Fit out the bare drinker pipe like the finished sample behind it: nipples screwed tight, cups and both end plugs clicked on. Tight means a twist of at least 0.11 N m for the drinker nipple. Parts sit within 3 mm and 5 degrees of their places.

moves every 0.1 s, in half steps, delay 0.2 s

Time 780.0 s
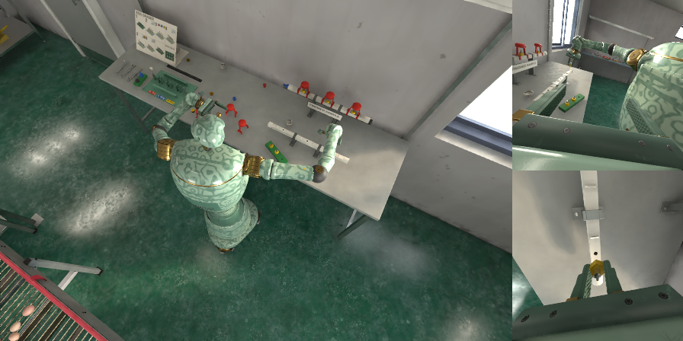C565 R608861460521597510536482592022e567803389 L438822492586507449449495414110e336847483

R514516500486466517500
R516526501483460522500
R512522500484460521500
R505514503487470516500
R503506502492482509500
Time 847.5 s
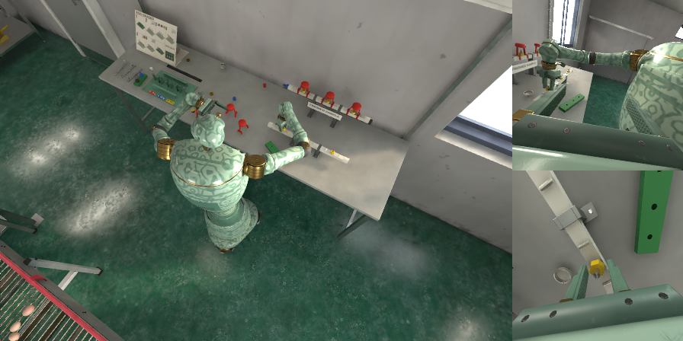C565 R534877506500600500442500418035e555825437 L438822492586507449449495414110e336847483

R501498498500386500500
R501498498500386500500
R498498499500386500500
R498500499499386502500
R498498499499386502500
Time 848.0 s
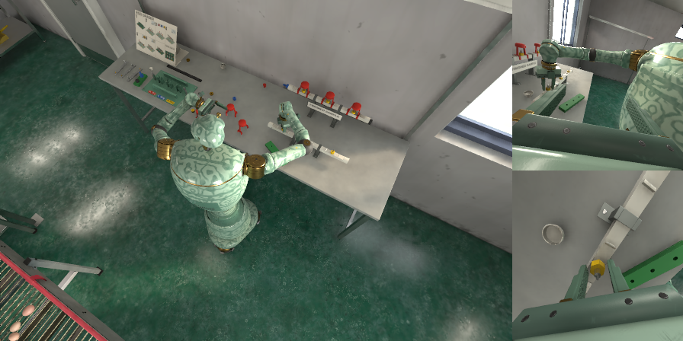C565 R534877506500600500541500409035e556820437 L438822492586507449449495414110e336847483

R500498500502386501500
R501498498502386501500
R499500497500386500500
R500500500500388500500
R500500500500388500500
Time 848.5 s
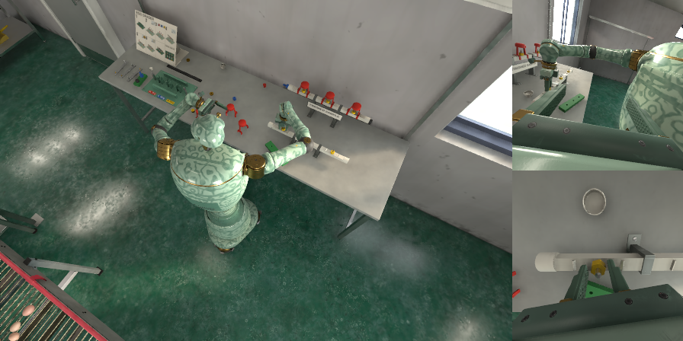C565 R534877506499600500600501500035e557815438 L438822492586507449449495414110e336847483

R500498500500386500500
R499498497500386500500
R501498498502388501500
R500498500501388503500
R500500500499386502500
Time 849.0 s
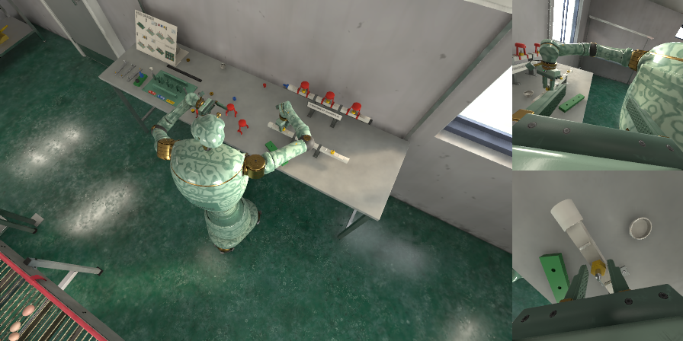C565 R534877506500600500560500580035e557811438 L438822492586507449449495414110e336847483

R500498500500386500500
R500498500500388500500
R500498500500402500500
R500500500500414500500
R500500500500434500500
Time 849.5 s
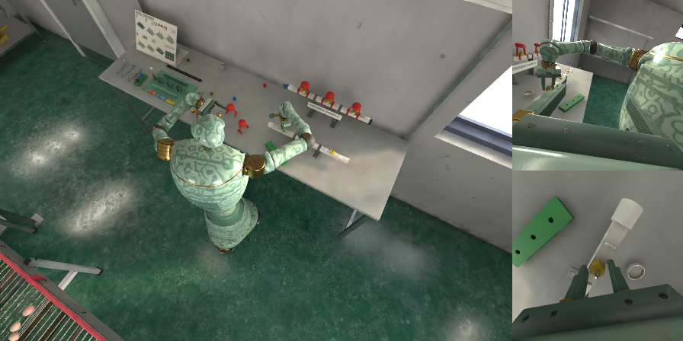C565 R534877507499600500463500593035e557808439 L438822492586507449449495414110e336847483

R499500497500454500484
R501498498500476500500
hold
R500498500
R500498500500504500500
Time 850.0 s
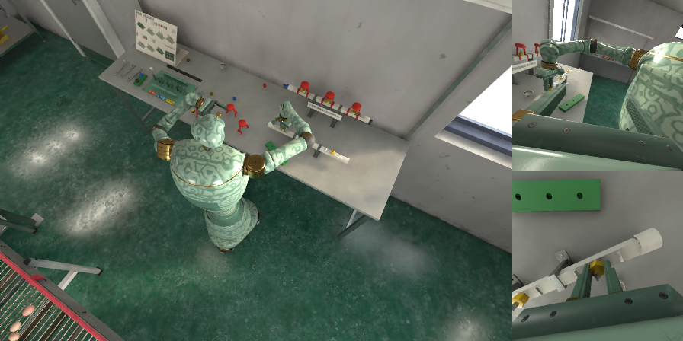C565 R534877507499600500426500568022e557807440 L438822492586507449449495414110e336847483

R500498500500526500496
R500498500500552500500
R500498500500580500500
R500498500500600500500
R499498497500612500500
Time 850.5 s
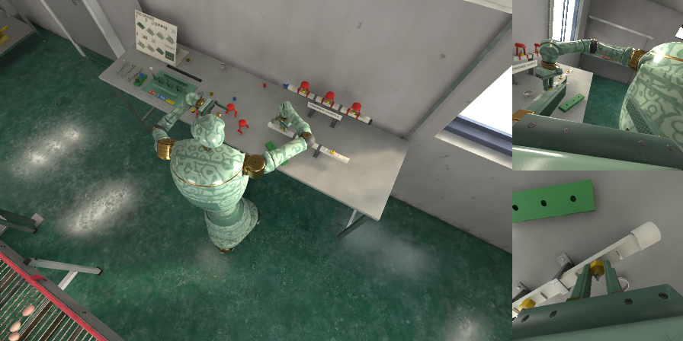C565 R534877507499600500446500584022e557808439 L438822492586507449449495414110e336847483

R499498497500612500500
R499498497498612499500
R499498497498612499500
R499498497500614500500
R499498497500612500500
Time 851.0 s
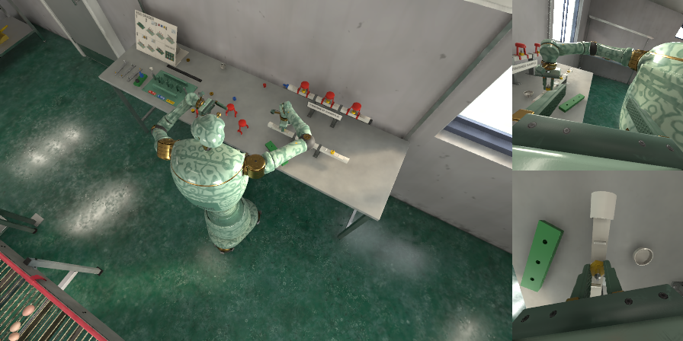C565 R534877507499600500542500591022e557812439 L438822493586507449449495414110e336847483

R499498497498614499500
R497498498498614499500
R497498498500612500500
R497498498500612500500
R497498498498612499500
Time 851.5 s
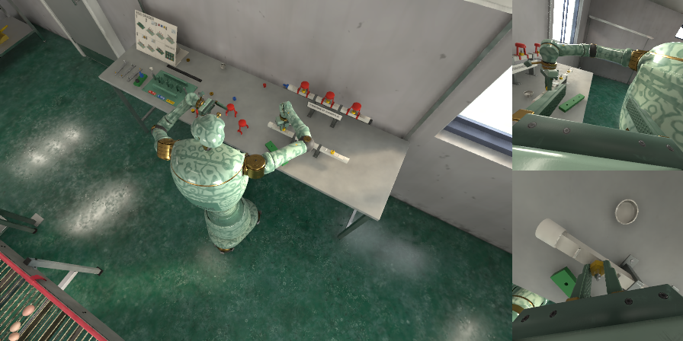C565 R534877507499600501600501500022e557816438 L438822493586507449449495414110e336847483

R497498498500612500500
R497498498500612500500
R497498498500612500500
R497498498500614500500
R497498498499612502500
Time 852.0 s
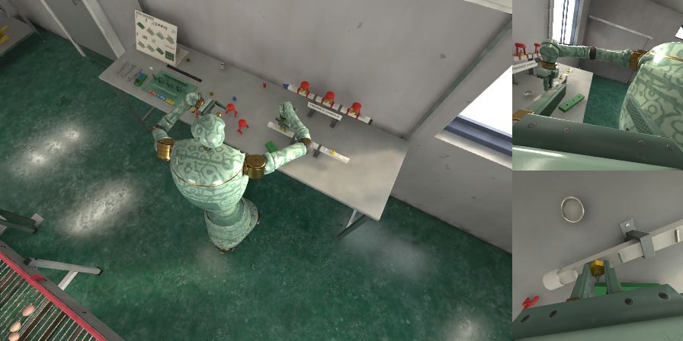C565 R534877507499600501560501420022e557820437 L438822493586507449449495414110e336847483

R497498498499610502500
R497498498500612500500
R498498499500612500500
R498498499500610500500
R498498499500602500500
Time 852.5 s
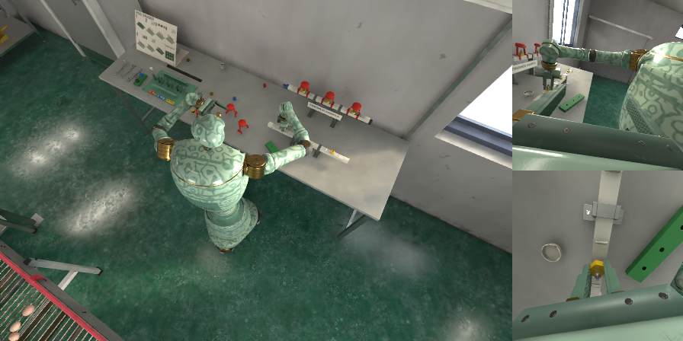C565 R534878507500600501463500407022e556825437 L438822493586507449449495414110e336847483

R498498499500592500500
R498498499500572500500
R498498499500550500500
R498498499500528500500
hold
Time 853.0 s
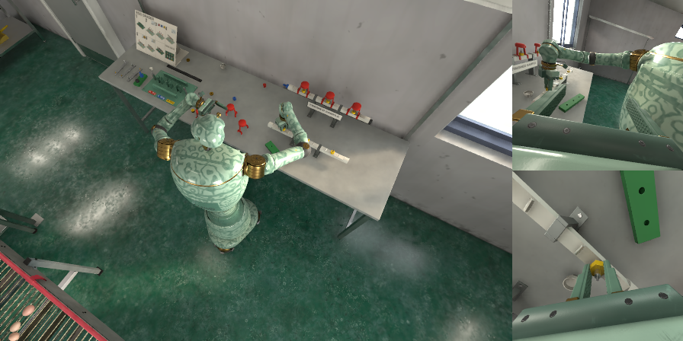C565 R534878506500600500407500463022e554829437 L438822493586507449449495414110e336847483

hold
R498498499500500500513
hold
hold
hold
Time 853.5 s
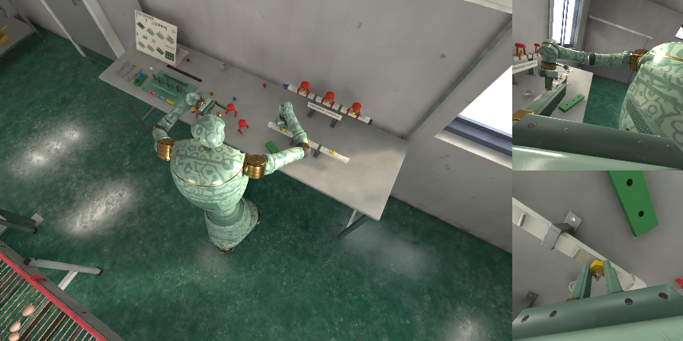C565 R534878506500600500404500471035e554829437 L438822492586507449449495414110e336847483

R500498500500494500500
R500498500500474500500
R500500500500448500500
R501500498500420500500
R501498498500398500500
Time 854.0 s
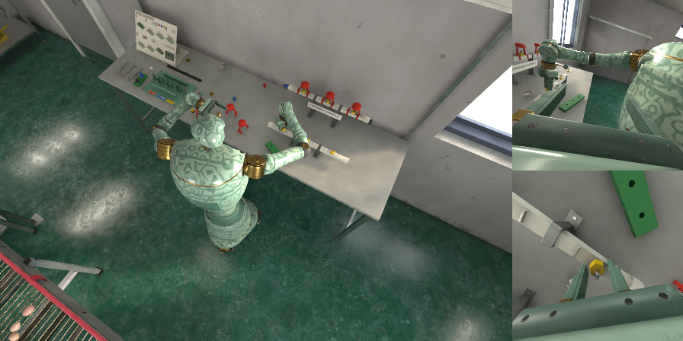C565 R534877507500600500409500459035e555828437 L438822492586507449449495414110e336847483

R498498499500390500500
R498498499500386500500
R498500499500386500500
R500500500499386502500
R500498500499388502500
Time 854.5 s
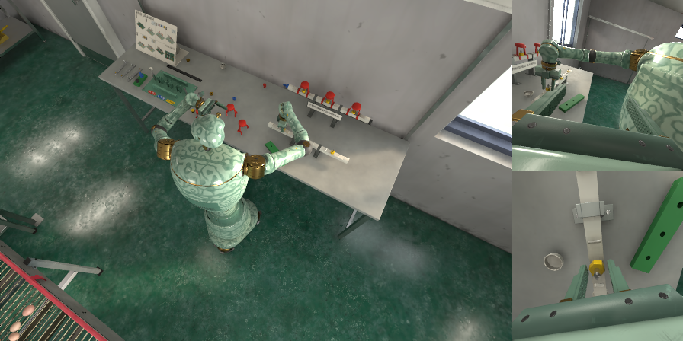C565 R534877506500600500481500402035e556822437 L438822492586507449449495414110e336847483

R500498500502386501500
R499498497502386501500
R499498497500386500500
R500498500500386500500
R500500500500386500500
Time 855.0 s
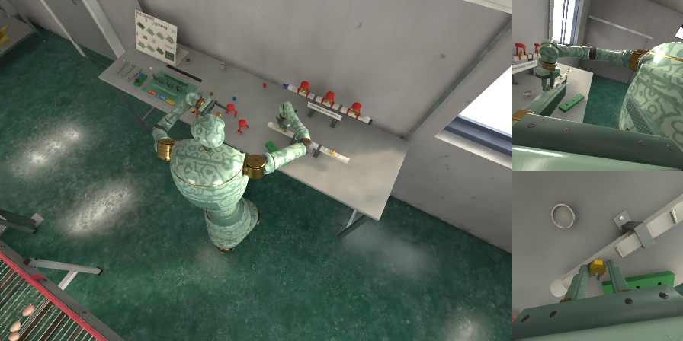C565 R534877506499600500581501441035e557818438 L438822492586507449449495414110e336847483

R498500499500386500500
R499498497502388501500
R500498500502388501500
R501498498500388500500
R500498500500386500500
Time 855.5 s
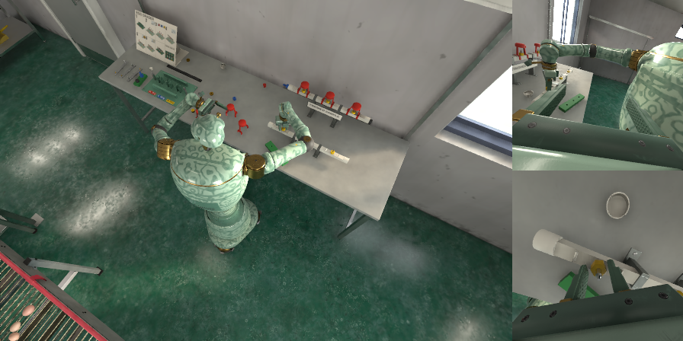C565 R534877506499600500595501530035e557814438 L438822492586507449449495414110e336847483

R500500500500386500500
R500500500500388500500
R501498498499388502500
R501498498499386502500
R500498500500388500500
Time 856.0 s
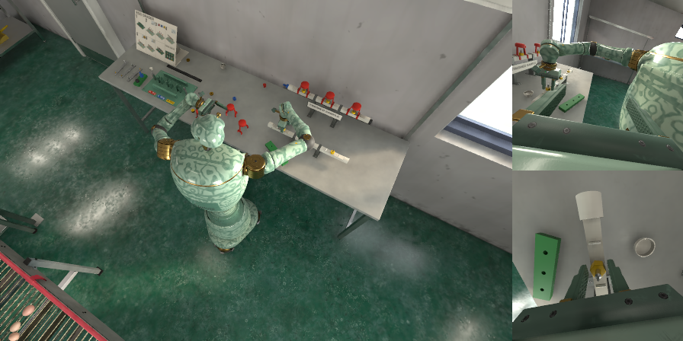C565 R534877507499600500523500597035e557810439 L438822492586507449449495414110e336847483

R500500500500400500500
R498498499500414500500
R500498500500434500500
R500498500500454500484
R500500500500476500500
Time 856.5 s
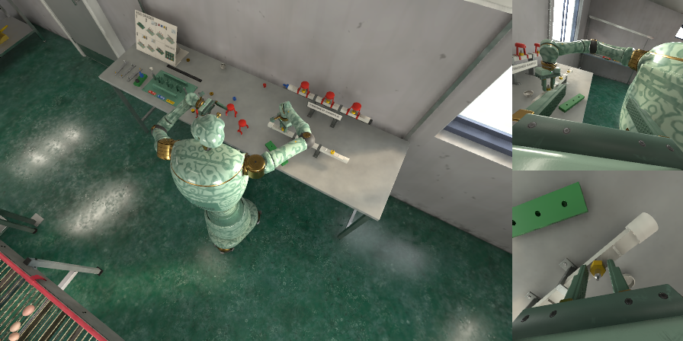C565 R534877507500600500434500575035e557807440 L438822492586507449449495414110e336847483

R498500499500492500500
hold
R498500499500504500496
R498500499500526500500
R499500497500552500500
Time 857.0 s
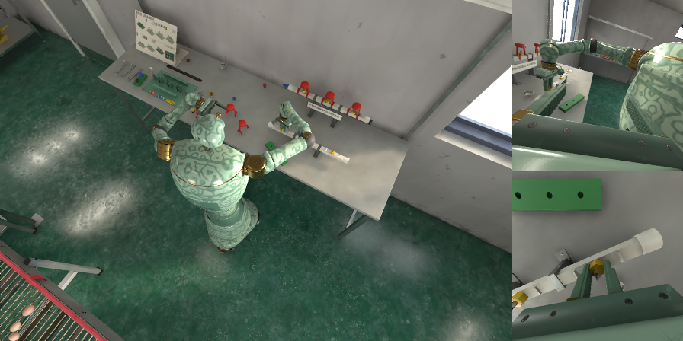C565 R534877507500600500427500568022e557807440 L438822492586507449449495414110e336847483

R499500497500580500500
R499500497500602500500
R498500499500612500500
R498500499500612500500
R498500499500612500500
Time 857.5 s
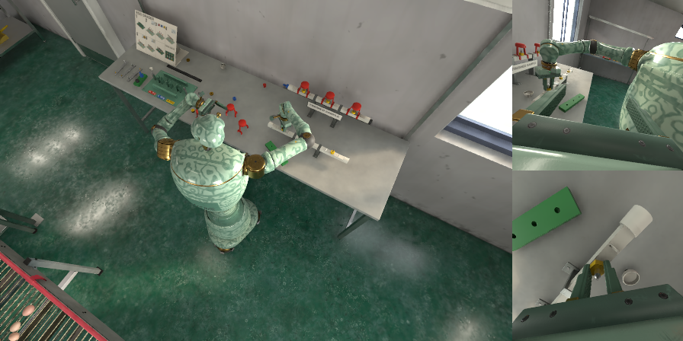C565 R534877507499600500483500598022e557809439 L438822493586507449449495414110e336847483

R498500499500612500500
R498500499500612500500
R497500498500612500500
R497500498500612500500
R497500498500614500500
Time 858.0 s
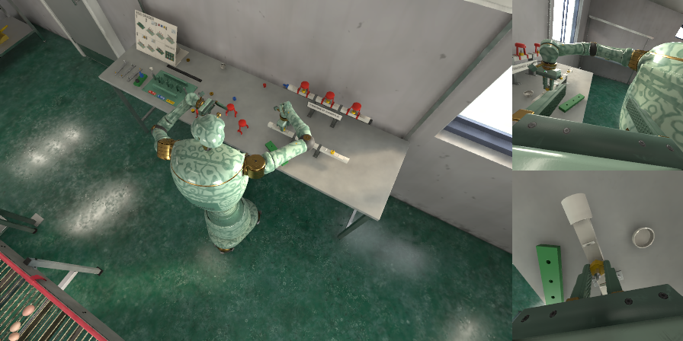C565 R534877507499600500575501566022e557813438 L438822492586507449449495414110e336847483

R497500498498614499500
R497500498498612499500
R498500499500612500500
R498500499500612500500
R498500499500612500500
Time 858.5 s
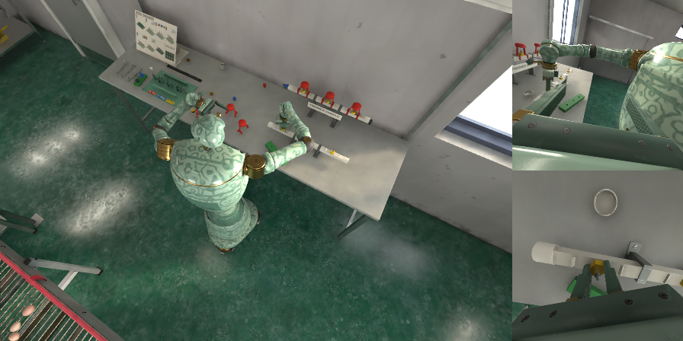C565 R534878507499600500595501470022e557817438 L438822493586507449449495414110e336847483

R498500499500612500500
R498500499500614500500
R498500499500614500500
R498500499500612500500
R498500499500612500500
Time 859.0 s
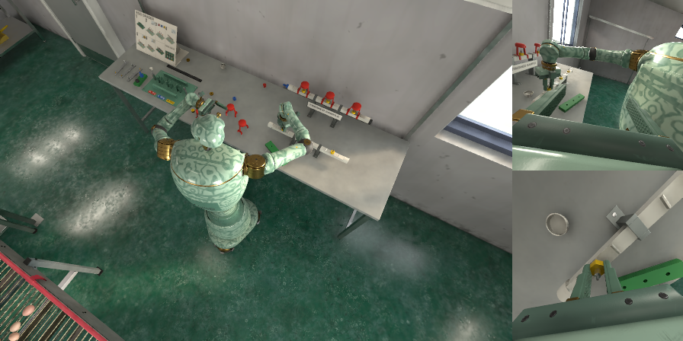C565 R534878507499600501513501401022e556821437 L438822493586507449449495414110e336847483

R498500499500612500500
R498498499500610500500
R498498499500602500500
R498498499500592500500
R498498499500572500500
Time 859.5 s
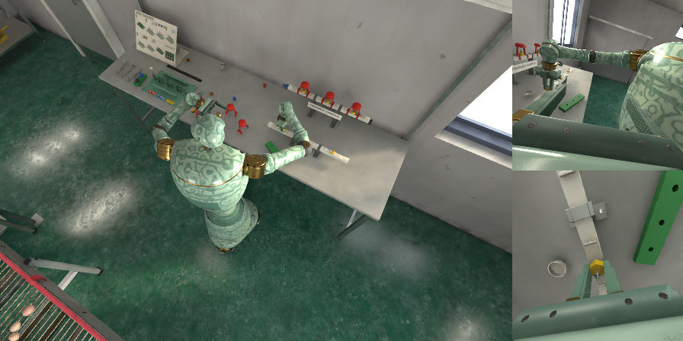C565 R534878507500600500430500429022e555826437 L438822493586507449449495414110e336847483

R498498499500550500500
R498498499500528500500
hold
hold
R498498499500500500513
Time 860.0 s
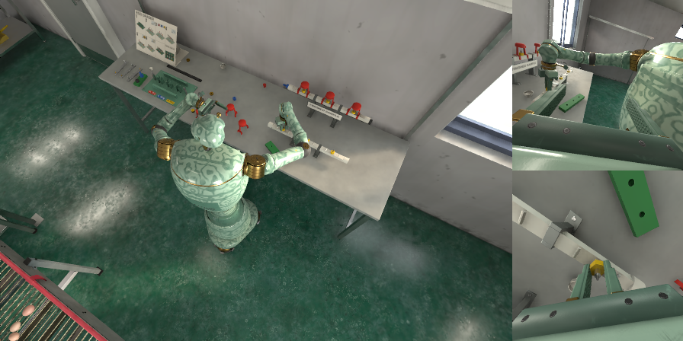C565 R534878507499600500404500470022e554828437 L438822493586507449449495414110e336847483

hold
hold
hold
R501500498500494500500
R501500498500472500500
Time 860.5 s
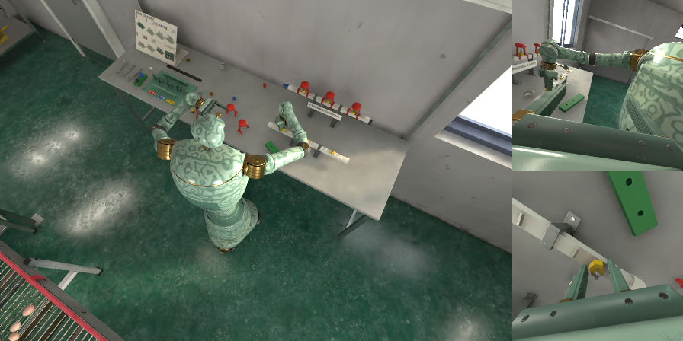C565 R534878507499600500404499471035e554828437 L438822492586507449449495414110e336847483

R501498498500446500500
R500498500500416500500
R498498499500394500500
R498500499500384500500
R498500499500382500500
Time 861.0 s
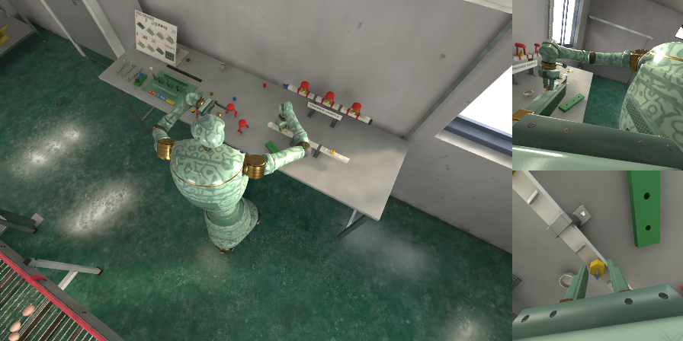C565 R534878507499600500429500430035e555825437 L438822492586507449449495414110e336847483

R500498500500380500500
R500498500500380500500
R501498498500380500500
R499500497499380502500
R498500499499380502500
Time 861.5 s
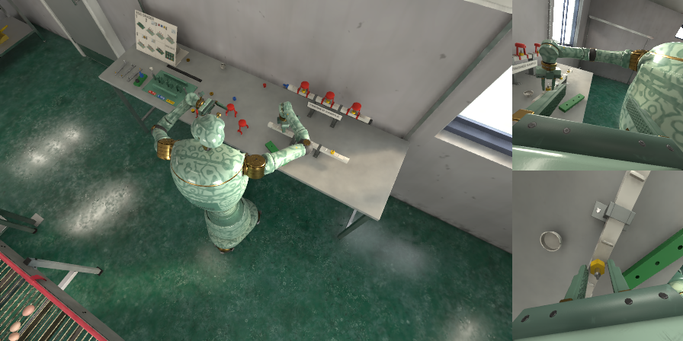C565 R534878507500600500538500408035e556820437 L438822492586507449449495414110e336847483

R500498500502380501500
R500498500502380501500
R499498497500382500500
R499498497500382500500
R500500500500380500500
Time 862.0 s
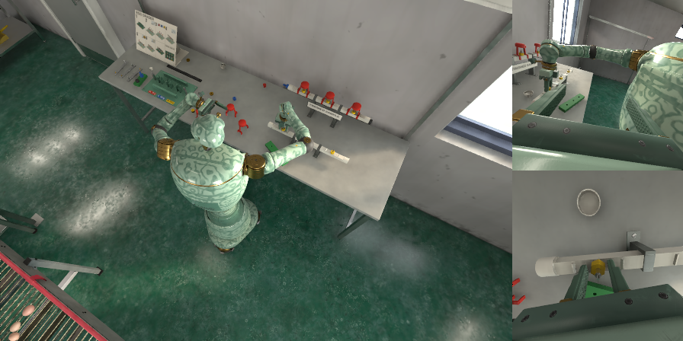C565 R534878506499600500600501492035e557815438 L438822492586507449449495414110e336847483

R500500500500382500500
R500498500499384502500
R501498498499394502500
R501498498502410501500
R500500500502432501500
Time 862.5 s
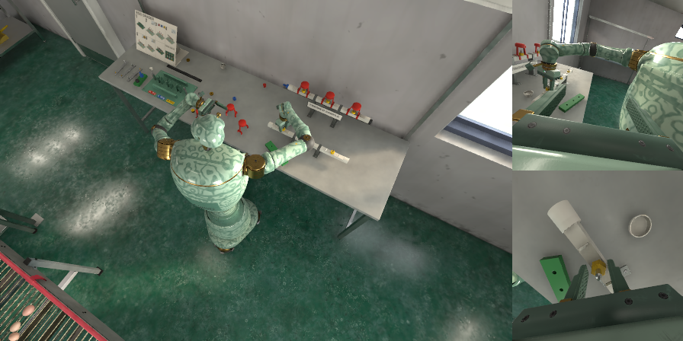C565 R534878507499600500564501577035e557811439 L438822492586507449449495414110e336847483

R500500500500452500484
R498500499500474500500
hold
R499498497
R499498497500506500500
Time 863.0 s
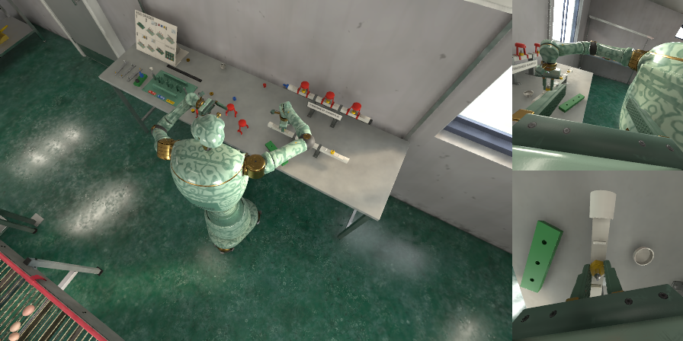C565 R534878507499600500522500598022e557810439 L438822493586507449449495414110e336847483

R499498497500526500496
R498498499500552500500
R498498499500582500500
R498498499500604500500
R498498499500612500500
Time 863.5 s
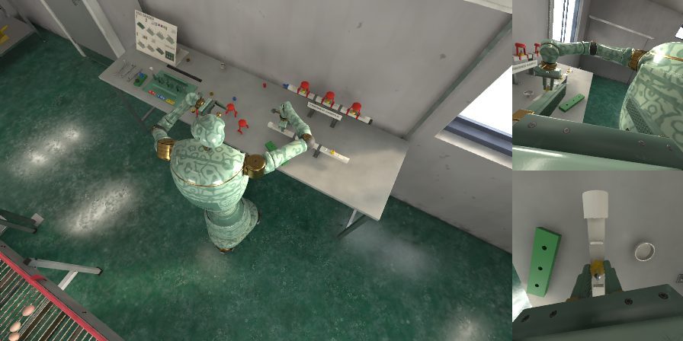C565 R534878507499600500554500584022e557811439 L438822493586507449449495414110e336847483

R497498498500614500500
R497498498500614500500
R497498498500614500500
R497498498500614500500
R497498498500616500500
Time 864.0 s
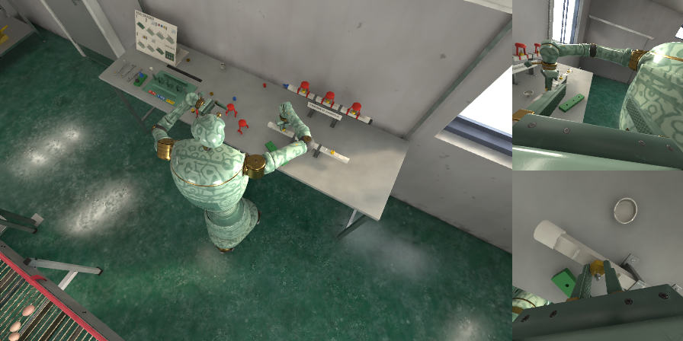C565 R534878507499600501600501496022e557815438 L438822493586507449449495414110e336847483

R497498498500616500500
R497498498499614502500
R497498498499614502500
R497498498500614500500
R498498499500614500500
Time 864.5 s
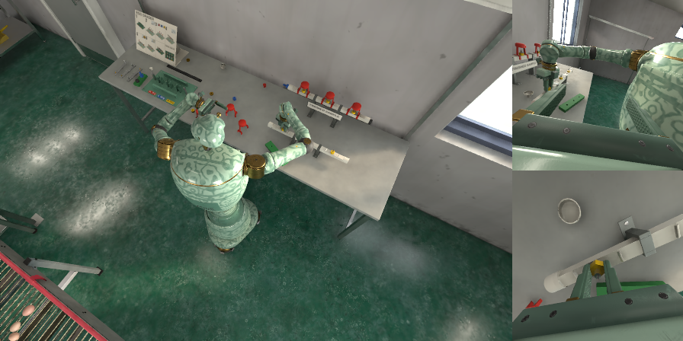C565 R534878507499600501555501417022e557820437 L438822493586507449449495414110e336847483

R498498499499616502500
R498498499500616500500
R498498499500612500500
R498498499500602500500
R498498499500588500500
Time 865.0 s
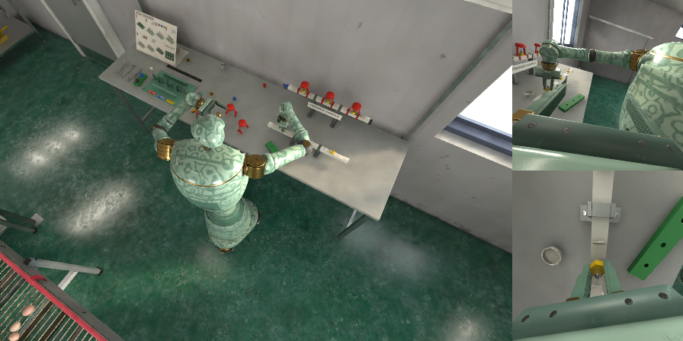C565 R534878507500600500455500411022e556824437 L438822493586507449449495414110e336847483

R498498499500574500500
R498498499500560500500
R498498499500546500500
R498498499500532500500
R499498497500520500500
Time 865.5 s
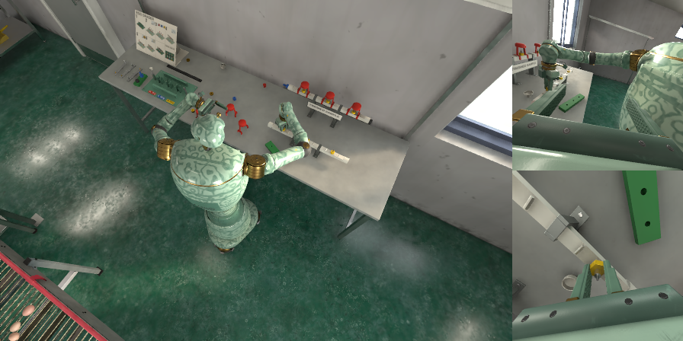C565 R534878507500600500409500459023e555828437 L438822493586507449449495414110e336847483

R499498497
hold
hold
R499498497500504500512
hold
hold
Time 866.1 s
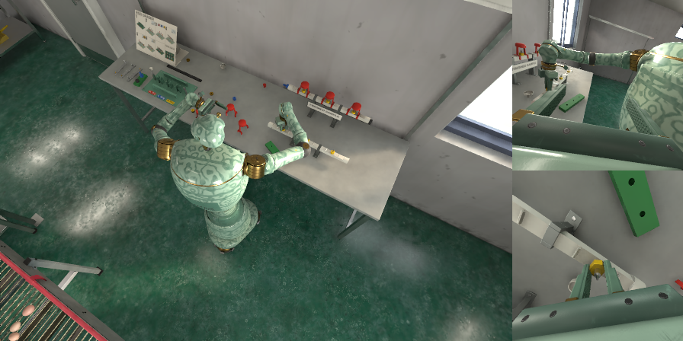C565 R534878507500600500405500469024e555828437 L438822493586507449449495414110e336847483

hold
R500488500
R500468500
R500448500
R501440498
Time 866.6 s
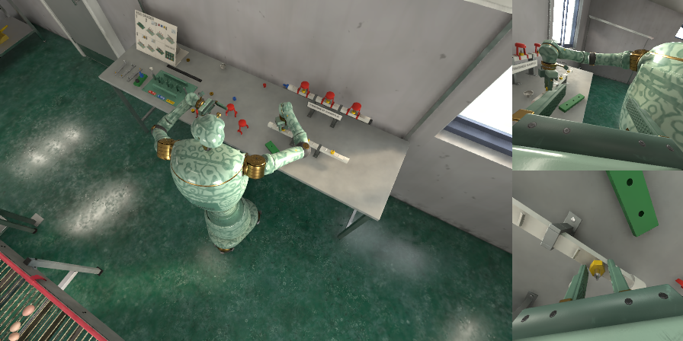C565 R534876506500600500404500470036e555827437 L438822493586507449449495414110e336847483

R501448498
R500462500
R498478499
R498490499
hold
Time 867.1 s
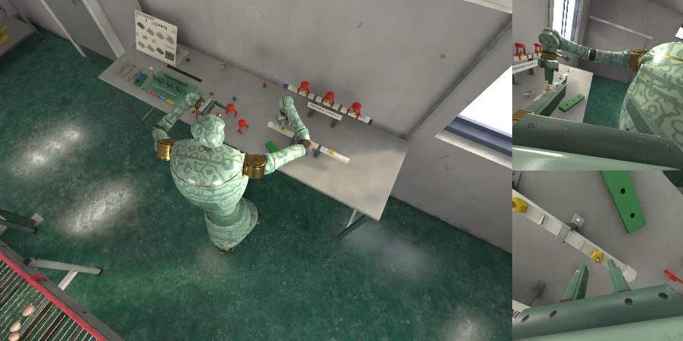C565 R534864506500600500404500470036e556821438 L438822492586507449449495414110e336847483

hold
hold
R480500501506472502540
R457502503511442502540
R440502504516420501528
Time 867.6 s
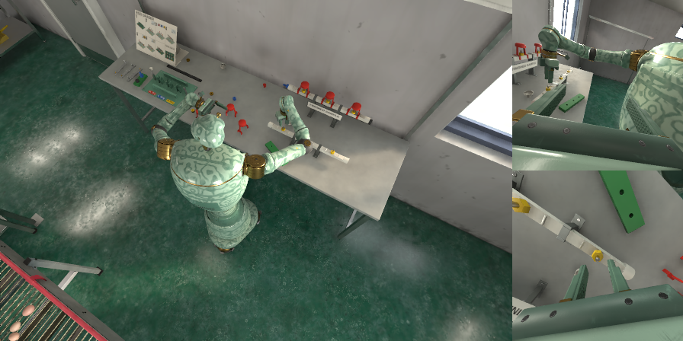C565 R532864507499600502407500463054e556821438 L438822493586507449449495414110e336847483

R432504506519408500500
R429504506521404497500
R427504505523402494500
R426502504525402490500
R426502504526404489500
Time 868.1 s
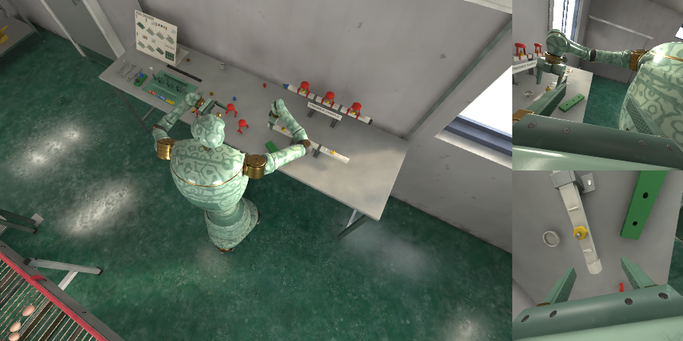C565 R513865509494598519472516405082e556823438 L438822493586507449449495414110e336847483

R426502504527404484500
R426502507527406480500
R426502507530406476500
R427502505531406475500
R428502504533410471500
